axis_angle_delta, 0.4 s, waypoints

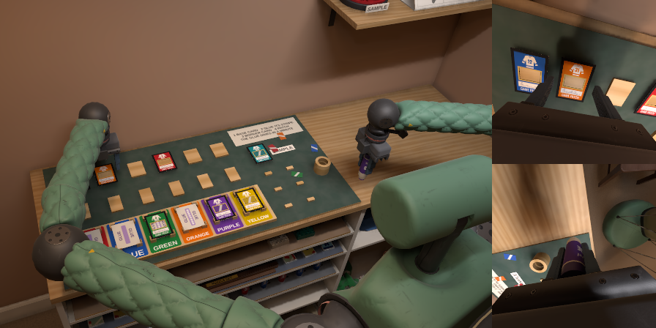R 495 -400 122, 0 0 -100, -98 22 0, 29. L 982 259 44, 1 0 -100, -22 -98 0, 74. Base. Camera -132 599 1163, 55 -46 -69, -58 -81 7

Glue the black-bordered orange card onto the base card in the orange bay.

right position: 0.1 0.0 0.0; gripper: 2.1
left position: -0.1 0.0 -1.7; rotation: -0.92 0.23 0.31 0.1
base: 0.0 0.0 0.0
